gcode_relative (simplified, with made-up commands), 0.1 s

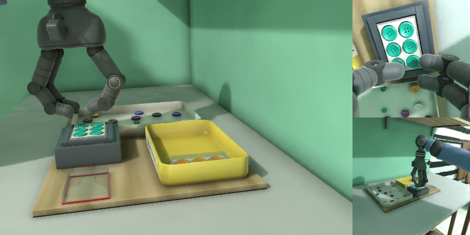R 677 -294 76, 2 -2 -100, -70 71 -3, 18, tips 0 -21 159, 15 20 160, -15 20 160. Base. Camera 410 -862 219, 62 74 -25, 76 -65 -4

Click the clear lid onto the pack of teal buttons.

G91 G1 X0.0 Y0.3 Z1.4 A0.0 B0.0 C0.0 S17.9
